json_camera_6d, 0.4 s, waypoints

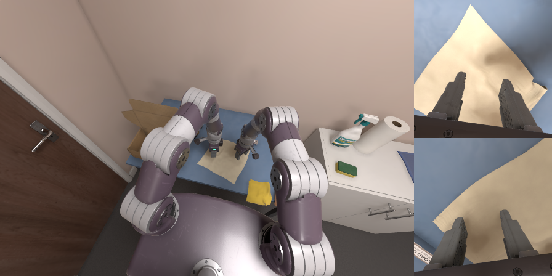R 197 98 907, 0 57 82, -82 47 -33, 48. L 37 76 908, 1 56 83, -2 -83 56, 48. Base. Camera 1678, 0 -57 -82
{"right": {"position": [0.197, 0.098, 0.907], "rotation": [0.576, 0.672, -0.466, -0.818, 0.472, -0.329], "gripper": 0.048}, "left": {"position": [0.037, 0.076, 0.908], "rotation": [-1.000, 0.020, -0.005, -0.019, -0.829, 0.559], "gripper": 0.048}, "base": [0.000, 0.000, 0.000]}

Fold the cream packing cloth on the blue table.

{"right": {"position": [0.184, 0.114, 0.896], "rotation": [0.786, 0.507, -0.353, -0.618, 0.646, -0.448], "gripper": 0.048}, "left": {"position": [0.029, 0.086, 0.902], "rotation": [-0.966, -0.211, 0.148, 0.257, -0.799, 0.544], "gripper": 0.048}, "base": [0.000, 0.000, 0.000]}
